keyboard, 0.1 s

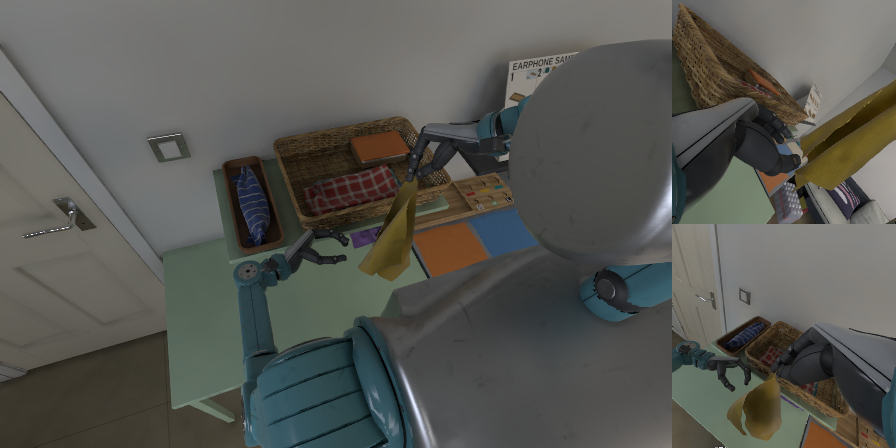R 168 433 419, -36 91 -19, -46 0 89, 0, tips 13 48 123, 22 48 125, 5 51 126. L 56 684 411, 99 4 -11, -11 -1 -99, 30, tips 15 -26 124, 21 -70 125, 4 -71 125. Base. Camera 1095, 5 81 58, 100 -6 0

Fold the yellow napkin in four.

R> a1 s1 L> d1 w1 x4 thumb 0 -3 -1 index 0 3 0 middle 0 1 0
